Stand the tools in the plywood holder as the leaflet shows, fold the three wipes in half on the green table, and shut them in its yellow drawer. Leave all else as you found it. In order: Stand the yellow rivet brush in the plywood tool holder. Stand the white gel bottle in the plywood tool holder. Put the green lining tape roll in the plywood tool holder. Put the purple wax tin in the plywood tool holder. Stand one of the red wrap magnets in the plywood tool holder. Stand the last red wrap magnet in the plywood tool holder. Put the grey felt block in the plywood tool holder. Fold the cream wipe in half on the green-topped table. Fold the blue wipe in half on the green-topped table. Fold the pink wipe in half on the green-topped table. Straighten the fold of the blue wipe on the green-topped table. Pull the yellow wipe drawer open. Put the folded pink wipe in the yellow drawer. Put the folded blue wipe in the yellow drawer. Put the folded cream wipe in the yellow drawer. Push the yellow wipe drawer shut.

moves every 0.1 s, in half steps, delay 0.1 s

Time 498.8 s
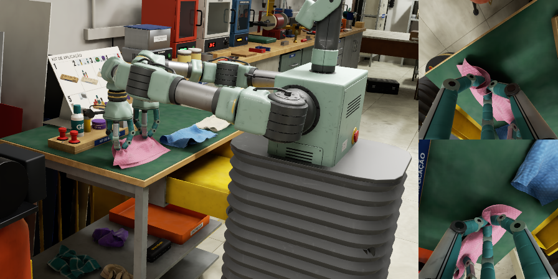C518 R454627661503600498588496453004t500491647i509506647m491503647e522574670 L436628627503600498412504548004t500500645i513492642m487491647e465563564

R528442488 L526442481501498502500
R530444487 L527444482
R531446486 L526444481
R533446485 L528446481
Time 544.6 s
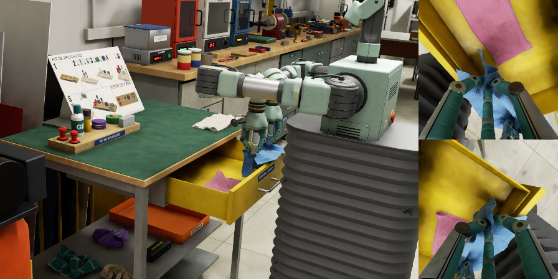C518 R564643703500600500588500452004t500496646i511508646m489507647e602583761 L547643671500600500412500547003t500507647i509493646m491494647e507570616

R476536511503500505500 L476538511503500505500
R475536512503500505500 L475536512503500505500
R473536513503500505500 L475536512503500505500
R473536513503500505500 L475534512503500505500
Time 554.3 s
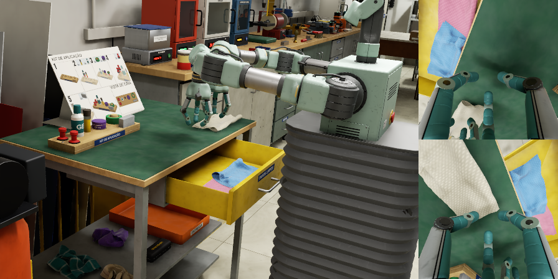C518 R513624730497600502504502400040t500472646i525514647m475514647e583572748 L495624696496600502414498448040t500528647i524486646m475486646e512562625

R499496498501502502500
hold
hold
hold
B500497500
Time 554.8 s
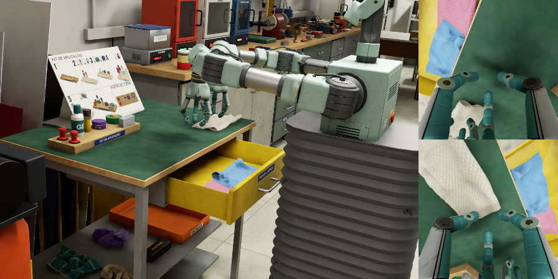C518 R512624730496600502503502400040t500472646i525514647m475514647e582572748 L495624696496600502415498448040t500528647i524486646m475486646e512562625

B500487500
B500472501
B500458501
B499448500
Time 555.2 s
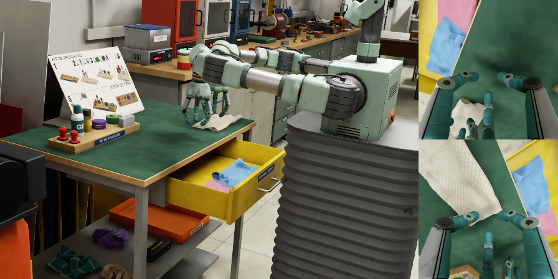C518 R514624733496600503503503400040t500472646i525514647m475514647e585572752 L496624699497600502415498448040t500528647i524486646m475486646e514562630

B499442500
B499440501
L499496494 B500442501
B500448501
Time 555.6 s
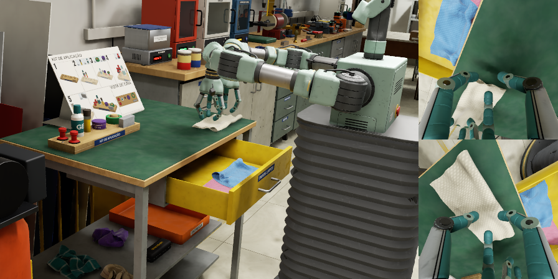C518 R528624758496600502503502400040t500472646i525514647m475514647e599572778 L510624723496600501415497448040t500528647i524486646m475486646e528562655

B500458500
B499471500
B499485500
hold
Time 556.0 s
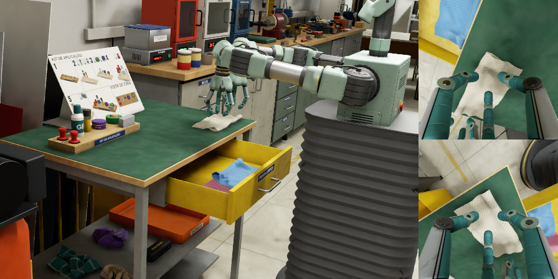C518 R535624772496600501503502400040t500472646i525514647m475514647e604572788 L517624737496600501415497448040t500528647i524486646m475486646e534562665

hold
R501498497
hold
hold
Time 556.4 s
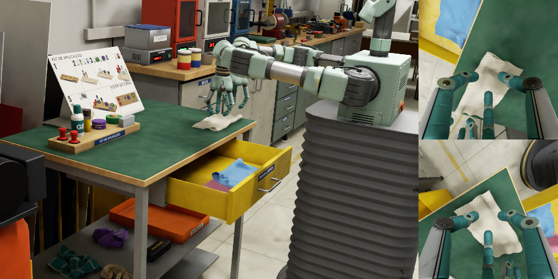C518 R534624771496600502503502400040t500472646i525514647m475514647e605572789 L517624736496600502415498448040t500528647i524486646m475486646e535562666

hold
hold
hold
R502502496t500498500i501500499m499500499 L500502496t500502500i502499500m498499500
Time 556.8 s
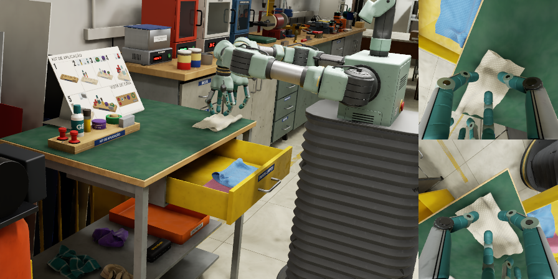C518 R535624772496600502503502400040t500472646i525514647m475514647e605572790 L518624737496600502415497448040t500528647i524486646m475486646e535562667

R503508498t500493500i505503499m494503499 L501508497t500507500i506497500m494496500
R503514498m494503500 L501516497
R503520498 L501522497
R505526497 L500528496
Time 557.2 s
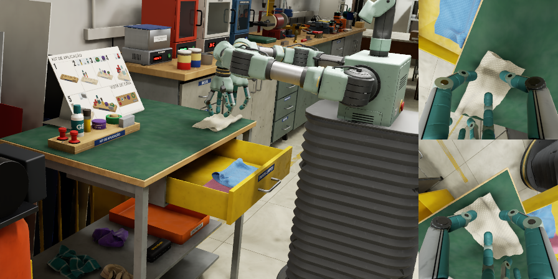C518 R535626772496600502503502400051t500466647i529516646m471517646e605573790 L517626737496600502415498448051t500534647i529483646m471483646e535564667

R505530497 L500530496
R503530498 L501530495
R503528498 L502528496
R502522499 L502522496
